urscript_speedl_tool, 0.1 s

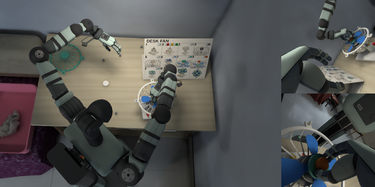R 163 1398 531, -2 100 -3, -67 -4 -74, 26, tips 13 19 105, 21 58 106, 6 58 105, -8 34 55. L -84 1267 753, 36 92 -15, -84 39 38, 53, tips 12 -6 104, 20 -72 105, 5 -72 105, -8 -34 55. Base. Camera 1580, 5 93 37, 100 -5 0

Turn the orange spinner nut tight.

speedl(in_tool([0.000, 0.000, 0.000, -0.01, -0.04, 1.20]), a=5) # right
rq_move(222) # right
set_thumb([0.000, 0.000, 0.000]) # right
set_index([0.000, 0.000, 0.000]) # right
set_middle([0.000, 0.000, 0.000]) # right
set_ring([0.000, 0.000, 0.000]) # right
speedl(in_tool([0.000, 0.000, 0.000, 0.00, 0.00, 0.00]), a=5) # left
rq_move(88) # left
set_thumb([0.000, 0.000, 0.000]) # left
set_index([0.000, 0.000, 0.000]) # left
set_middle([0.000, 0.000, 0.000]) # left
set_ring([0.000, 0.000, 0.000]) # left
set_base([0.000, 0.000, 0.00])
